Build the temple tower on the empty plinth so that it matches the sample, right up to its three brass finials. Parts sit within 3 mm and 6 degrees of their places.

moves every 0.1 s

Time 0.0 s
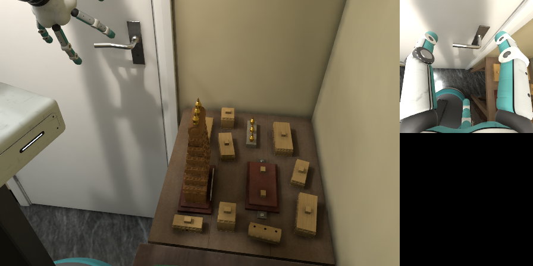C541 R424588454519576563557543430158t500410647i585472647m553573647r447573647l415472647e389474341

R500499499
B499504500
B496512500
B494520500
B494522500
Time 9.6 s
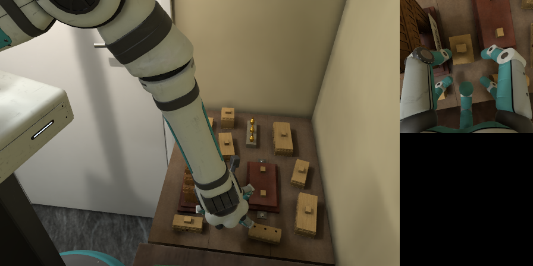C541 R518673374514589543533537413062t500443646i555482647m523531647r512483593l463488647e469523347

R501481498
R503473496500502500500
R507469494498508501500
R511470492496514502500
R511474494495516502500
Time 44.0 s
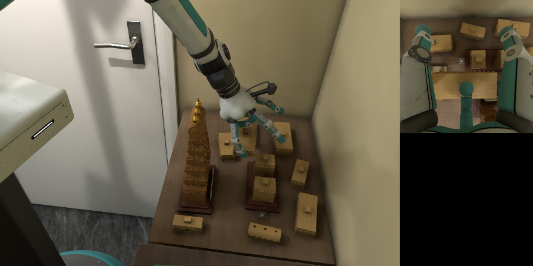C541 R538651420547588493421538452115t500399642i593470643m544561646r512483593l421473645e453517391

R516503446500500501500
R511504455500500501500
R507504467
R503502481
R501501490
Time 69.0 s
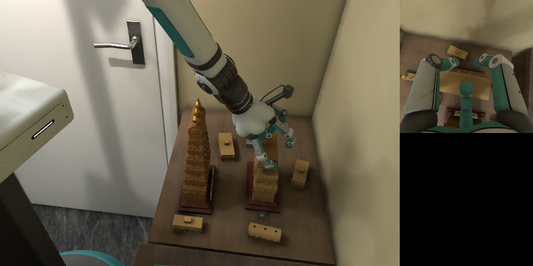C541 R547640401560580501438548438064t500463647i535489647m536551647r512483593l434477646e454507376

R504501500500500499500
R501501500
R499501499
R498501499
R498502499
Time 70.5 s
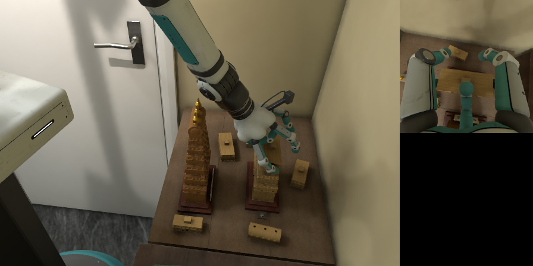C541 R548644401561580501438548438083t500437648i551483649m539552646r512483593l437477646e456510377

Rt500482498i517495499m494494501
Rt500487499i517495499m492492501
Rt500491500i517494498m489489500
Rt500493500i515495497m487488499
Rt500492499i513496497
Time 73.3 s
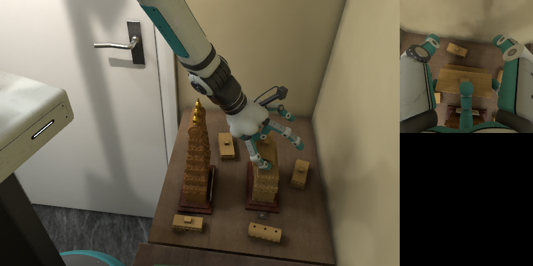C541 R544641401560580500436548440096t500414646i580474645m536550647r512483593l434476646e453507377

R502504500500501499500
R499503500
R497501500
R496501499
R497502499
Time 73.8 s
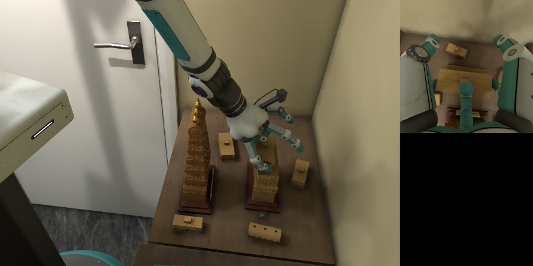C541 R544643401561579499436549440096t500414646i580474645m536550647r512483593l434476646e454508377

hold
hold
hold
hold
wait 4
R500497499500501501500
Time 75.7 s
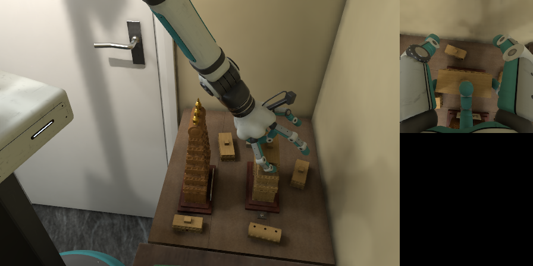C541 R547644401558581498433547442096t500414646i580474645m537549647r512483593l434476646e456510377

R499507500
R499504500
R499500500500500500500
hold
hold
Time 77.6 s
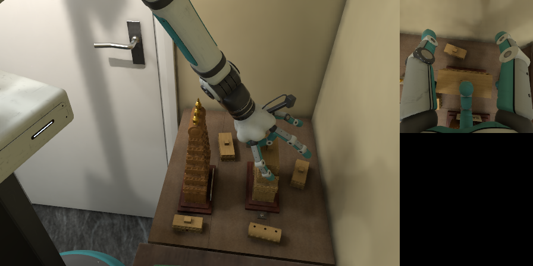C541 R548645401558582498433546442112t500407646i585472646m546563646r512483593l426476646e456511377

R498481502
R496473507500501499500
R489475525500502497500
R482485542500502496500
R476499552500503496500
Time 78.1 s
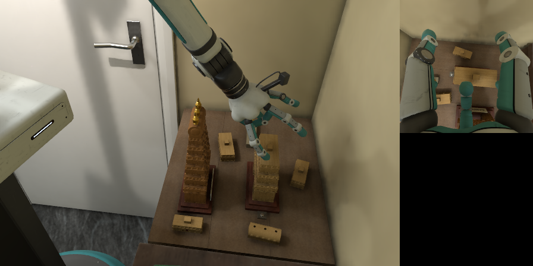C541 R544635411561579497433549444112t500407646i585472646m546563646r512483593l426476646e450506381

R473510553500504496500
R468518549499503495500
R464521544499503494500
R459525537500503493500
R455527530500503494500
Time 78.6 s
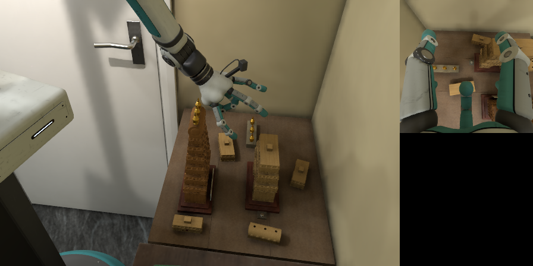C541 R527645436568573492435555448112t500407646i585472646m546563646r512483593l426476646e443514400

R455530519500503495500
R459531508500502496500
R474528500500501497500
R490521497
R499513498
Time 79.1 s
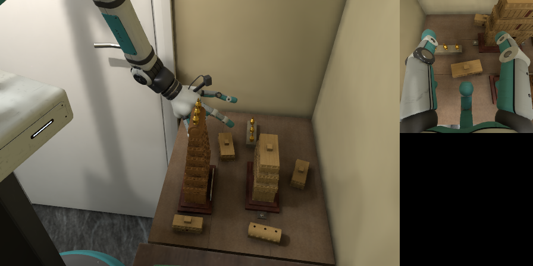C541 R510660441572568489437559450112t500407646i585472646m546563646r512483593l426476646e439524412

R501506498
R500501499
hold
hold
hold
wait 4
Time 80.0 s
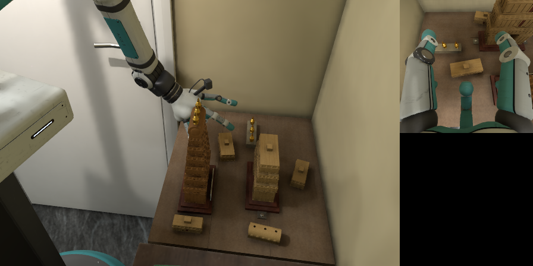C541 R511661440572569490437559450112t500407646i585472646m546563646r512483593l426476646e439526412

R506504498
R513510497
R520518496
R523522495
R520522495
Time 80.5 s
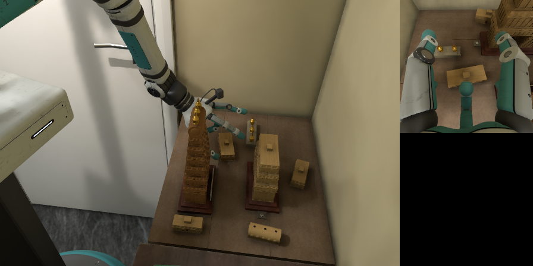C541 R520670439572569489436558450112t500407646i585472646m546563646r512483593l426476646e444533412

R515519496
R508513498
R503507499
hold
R499500499
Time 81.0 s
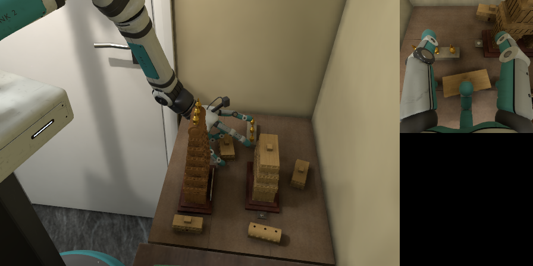C541 R523675439572569490437559450112t500407646i585472646m546563646r512483593l426476646e448540412

hold
hold
Rm490486502l517506502
Rm490485502
Rm490486501l517505501
Rm493490499l511503499
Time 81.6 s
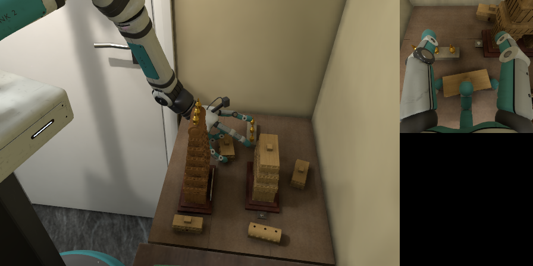C541 R523675439572569490437559450101t500407646i585472646m536550648r512483593l442481648e448540412

Rm495493499l510503499
Rm493491498l512504498
Rm490489498l514506498
Rm488487498l516508498
Rm487488498l515510498
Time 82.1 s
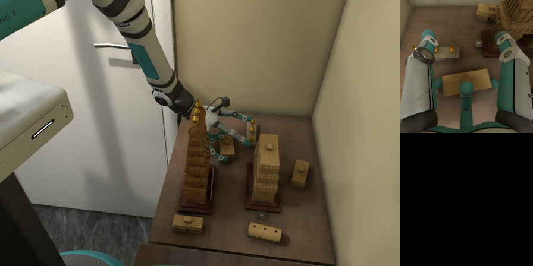C541 R523675439572569490437559450100t500407646i585472646m536547647r512483593l445480647e448540412

Rm486489498l515511498
Rm485489498l514513498
hold
hold
R500496499
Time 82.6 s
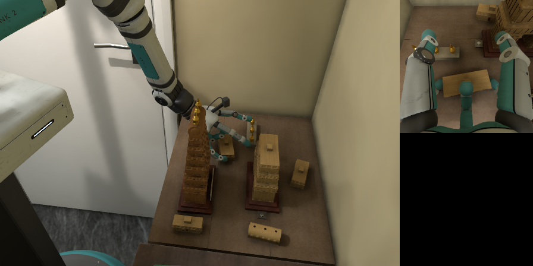C541 R523675439572569490437559450100t500407646i585472646m535548647r512483593l443483647e448540412

R500492499
R500483500
R502472501
R509457503500501500500
R517448504499503500500
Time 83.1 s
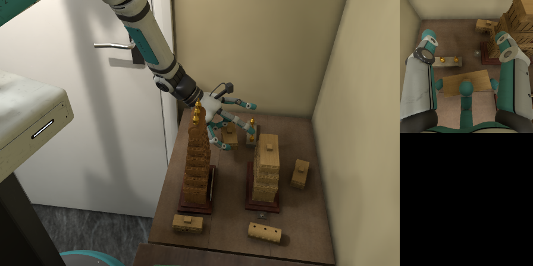C541 R526661440572569489436559450100t500407646i585472646m535549647r512483593l443483647e446531409

R526445505499504501500
R531446502499505501500
R531448490498506501500
R526453475498506501500
R512464458498506501500
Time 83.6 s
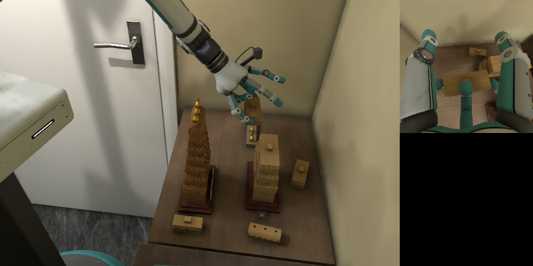C541 R541634434569570480430556455100t500407646i585472646m535548647r512483593l443483647e446517400

R498475447498506501500
R490485442499505500500
R490492444499503500500
R497500455
R505505468
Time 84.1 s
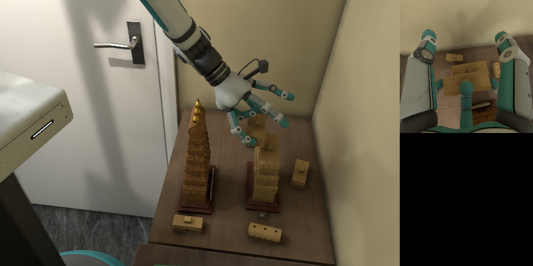C541 R539630407567570475428555458100t500407646i585472646m535549647r512483593l443483647e445505387

R507506483500501500500
R504503493
R501500498
hold
hold
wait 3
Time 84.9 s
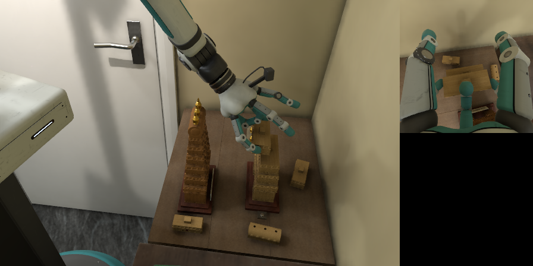C541 R541632404567570475427555459100t500407646i585472646m535549647r512483593l443483647e447506386

R504499497502500499500
R509500494505500499500
R510501493505500499500
R508501494504500499500
R506501497503500499500
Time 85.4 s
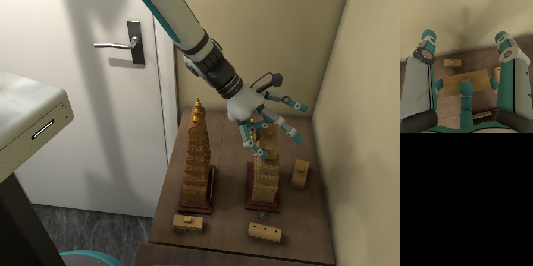C541 R545633401568571479428558463100t500407646i585472646m535549647r512483593l443483647e450507383

R505501498502500499500
R502501498
R500502498
hold
R498501500
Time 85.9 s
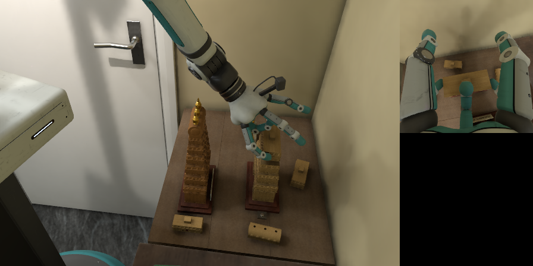C541 R547634401568570480428559463100t500407646i585472646m535548647r512483593l443483647e451508383

R498502500
R498504500
R499505499
R499505499
hold
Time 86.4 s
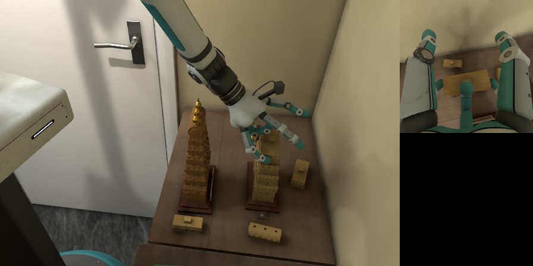C541 R547637401568570480428559463100t500407646i585472646m535548647r512483593l443483647e452510383

hold
hold
Rt500505500i498500499m507509500l489497500
Rt500511503i489503503m509513499l485495499
Rt500512503i488504503m510514498l483494498
R499500500t500515502i487504503m508511498l488495498
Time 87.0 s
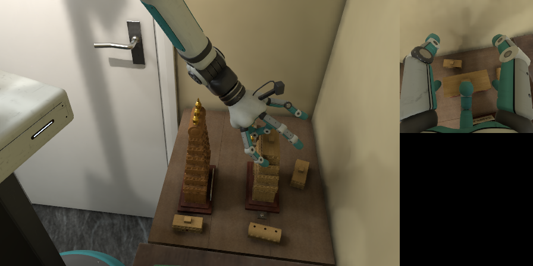C541 R547637401568570480428559463102t500416648i578475648m542558647r512483593l431480647e452510383

Rt500513501i490503502m501502500l499498500
Rt500512500i492503501m498497501l504500501
Rt500513499i494502500
R498498499t500512498i495502499l504500500
Rt500511498i495502499l502500500
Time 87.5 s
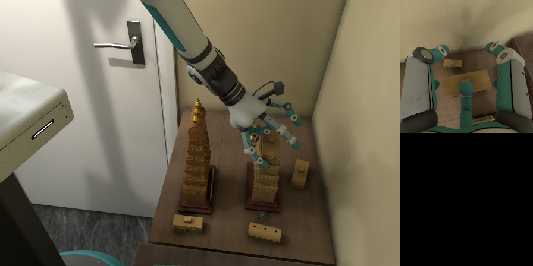C541 R547637401568570480428559463089t500436648i565479650m543559647r512483593l431478647e452510384

Ri495502499
Rt500503499i494502499
Ri494502499
Ri495502499
R499496499i495501498
R499491499
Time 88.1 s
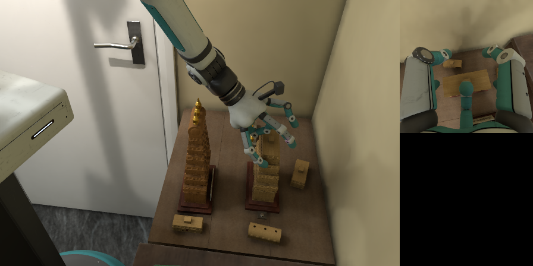C541 R547637401568570480428559463084t500443647i556482648m542559647r512483593l432478647e452510383

R499480500501499499500
R500468500502496498500
R504457501503487499500
R511453502503478502500
R524466503502473503500
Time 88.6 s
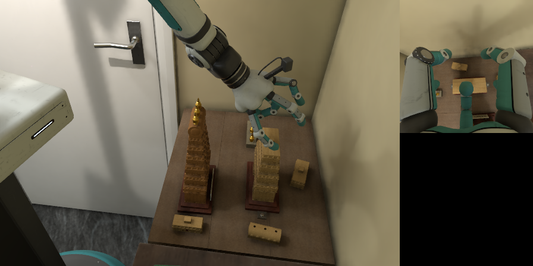C541 R550620402571571495436561453084t500443647i554482646m542559647r512483593l432478647e445498375

R534485504500472503500
R535506505498472505500
R530519505497472506500
R524525505497472505500
R521526505496472505500
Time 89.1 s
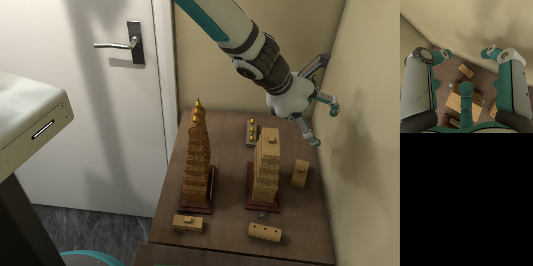C541 R565623406558577526463554424084t500443647i554482646m542559647r512483593l432478647e456506368

R517528506496472504500
R514530507496472504500
R511531508496472503500
R509530508496474502500
R506528507497478501500
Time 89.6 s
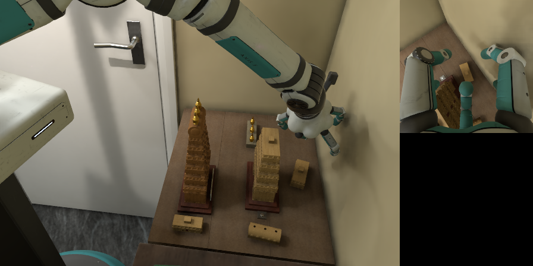C541 R573640411534583543502545411084t500443647i554482646m542558647r512483593l432478647e470527365

R503524505498482501500
R501523503498485501500
R500521503498487501500
R500517502498490500500m503500499l499501499
R500513501499493500500m508501498
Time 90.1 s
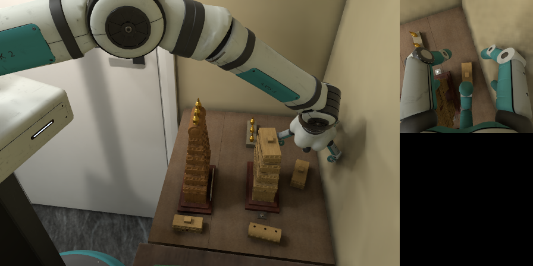C541 R573652413520586546525541412080t500443647i554482646m537556647r512483593l433478647e475544366

R501508500500496499500m514504497l497501498
R501504500500497499500m520507496l495501498
R501501500m520508496l492500498
Rm520508496l490498499
R503499500m520508496l492498500
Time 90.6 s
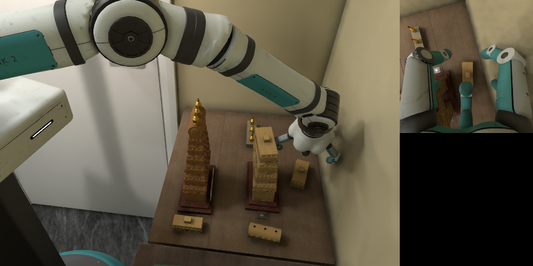C541 R572654413519587546527541413080t500443647i554482646m539554647r512483593l432479646e475547366

Rl495498500
Rm519509496l497497501
Rm504496499l508501501
Rm492486500l517505501
hold
